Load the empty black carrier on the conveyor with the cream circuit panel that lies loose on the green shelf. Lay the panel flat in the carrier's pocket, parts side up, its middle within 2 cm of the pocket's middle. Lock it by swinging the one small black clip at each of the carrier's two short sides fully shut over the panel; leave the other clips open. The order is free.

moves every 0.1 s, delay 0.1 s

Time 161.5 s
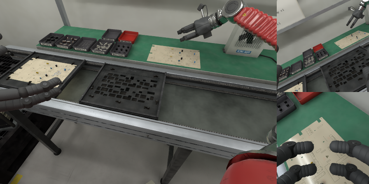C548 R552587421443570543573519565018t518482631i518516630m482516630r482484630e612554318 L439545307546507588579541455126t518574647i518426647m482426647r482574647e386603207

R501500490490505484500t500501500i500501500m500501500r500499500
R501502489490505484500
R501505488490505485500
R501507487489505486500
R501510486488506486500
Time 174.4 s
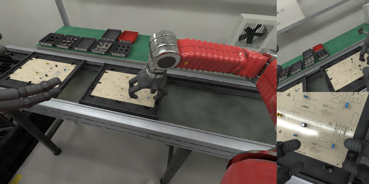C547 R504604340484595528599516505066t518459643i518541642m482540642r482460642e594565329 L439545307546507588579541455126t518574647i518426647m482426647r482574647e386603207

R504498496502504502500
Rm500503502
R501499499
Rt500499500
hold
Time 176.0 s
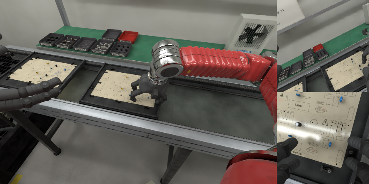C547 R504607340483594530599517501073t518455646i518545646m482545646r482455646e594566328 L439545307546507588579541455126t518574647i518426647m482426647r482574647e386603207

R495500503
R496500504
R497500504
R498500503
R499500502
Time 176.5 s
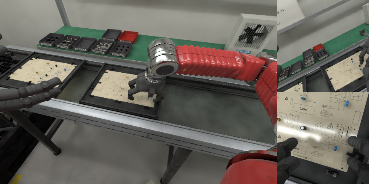C547 R502607341484594530599517501073t518455646i518545646m482546647r482455646e592567329 L439545307546507588579541455126t518574647i518426647m482426647r482574647e386603207

R500500502m500499500
R500500502
hold
Rm500499501
Rm500498501
hold
R500497500
R499493498
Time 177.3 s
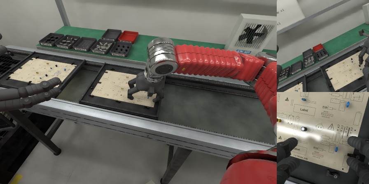C547 R502607342484594530599517501073t518455646i518545646m482546647r482455646e592567329 L439545307546507588579541455126t518574647i518426647m482426647r482574647e386603207

R498488498
R496485501501499500500
R485484507504497498500m500500499
R473486513507496495500
R464491518510494492500e451503519
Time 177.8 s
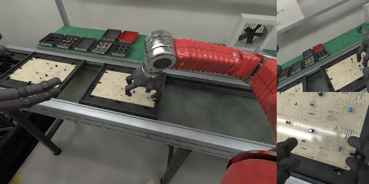C547 R497601344484593534599515505073t518455646i518545646m482544647r482455646e582568334 L439545307546507589579541455126t518574647i518426647m482426647r482574647e386603207

R459496520512492491500m500501500e449491520
R458498520513492491500e452480519
R456498522514492491500e451476516
R457498522513492491500e454476512
R457499521513492492500e455475509
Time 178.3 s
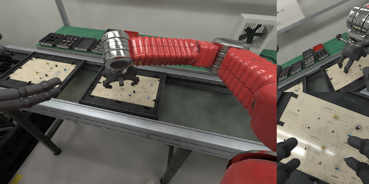C548 R475599356494585552598495520073t518455646i518545646m482545647r482455646e555558343 L439545307546507589579541456126t518574647i518426647m482426647r482574647e386603207

R459502521510493494500e459483504
R464506519507495496500
R474508513504497498500
R485506508
R493503503
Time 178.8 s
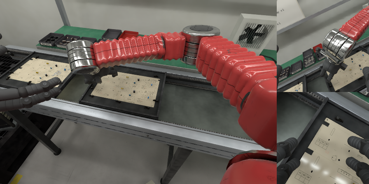C548 R456602366497577563595482527073t518455646i518545646m482545647r482455646e539554343 L439545307546507589579541455126t518574647i518426647m482426647r482574647e386603207

hold
hold
R501499500
hold
R500502499
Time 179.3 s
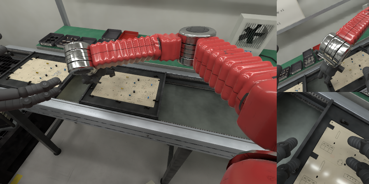C548 R455603367496577563595483527073t518455646i518545646m482545647r482455646e538555343 L439545307546507588579541455126t518574647i518426647m482426647r482574647e386603207

R500506499
R500507499
R501505499
R501502499
R502501499
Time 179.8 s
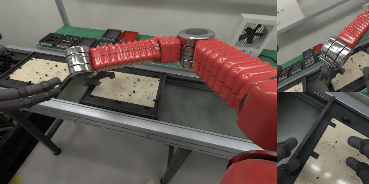C548 R455606366496577563595483527073t518455646i518545646m482545647r482455646e538556343 L439545307546507588579541455126t518574647i518426647m482426647r482574647e386603207

R503501499
R504500498
R505500497r500500501
R505499497
R505498497
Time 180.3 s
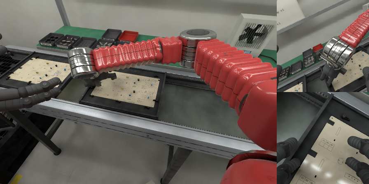C548 R457607366496577563595483527073t518455646i518545646m482545647r482454647e540557343 L439545307546507588579541455126t518574647i518426647m482426647r482574647e386603207

R504499496
R503499495r500502500
R503499495
R502499496
R500499497
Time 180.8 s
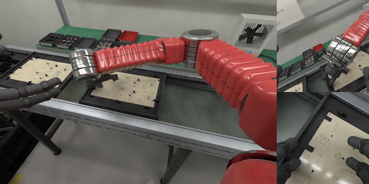C548 R458606364496577563595483527073t518455646i518545646m482545647r482456647e541557343 L439545307546507588579541455126t518574647i518426647m482426647r482574647e386603207

hold
R500499498r500498499
Rr500497499
Rr500496499
Rr500495500
R500496501r500494500
R500492502t500499500i500501500m500501500r500493500
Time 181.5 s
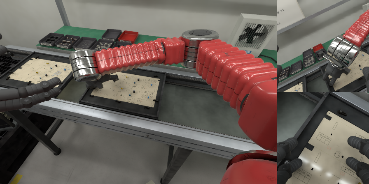C548 R459606364496577563595483527073t518455646i518545646m482545647r482458646e541557343 L439545307546507588579541455126t518574647i518426647m482426647r482574647e386603207

R501487502t500495500i500505500m500505500r500489500
R502484500t500499500i500501500m500501500r500499500
R506475496500500501500t500497500i500504500m500504500r500499500
R512466492500501503500t500495500i500506500m500506500r500498500
R520462487500501505500t500491500i500509500m500509500r500493500e520475504
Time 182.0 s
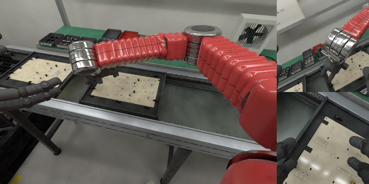C548 R460597363495577563595484527080t518452647i518548647m482548647r482450646e544552344 L439545307546507588579541455126t518574647i518426647m482426647r482574647e386603207

R527463483499501505500t500489500i500511500m500511500r500490500e528471504
R528464482499501506500t500489500i500511500m500511500r500489500
R528464482499502506500t500488500i500512500m500511500r500488500
R527466483499502505500t500488500i500512500m500511500r500488500e527478499
R525469484500501505500t500490500i500511500m500511500r500489500e525474497
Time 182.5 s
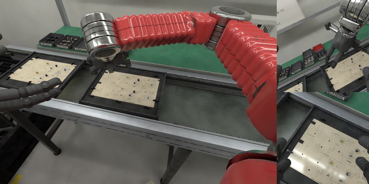C548 R474578354488577562597495525115t518434647i518565647m482565647r482435647e559539345 L439545307546507588579541455126t518574647i518426647m482426647r482574647e386603207

R519476488500501504500t500494500
R511486493499501502500
R505493497
R501497498500500500500
hold
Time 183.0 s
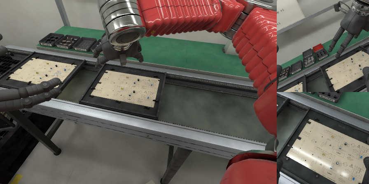C548 R481570350485577562597500524126t518426647i518574647m482574647r482426646e565535344 L439546307546507588579541455126t518574647i518426647m482426647r482574647e386603207

hold
R501499500
hold
hold
hold
hold
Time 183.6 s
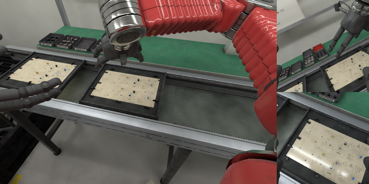C548 R481570350484577563597500524126t518426647i518574647m482574647r482426646e565535344 L439545307546507588579541455126t518574647i518426647m482426647r482574647e386603207

hold
hold
hold
hold
hold
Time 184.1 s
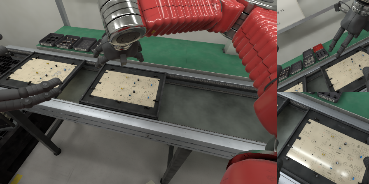C548 R481570350485577562597500524126t518426647i518574647m482574647r482426646e565535344 L439545307546507588579541455126t518574647i518426647m482426647r482574647e386603207

done
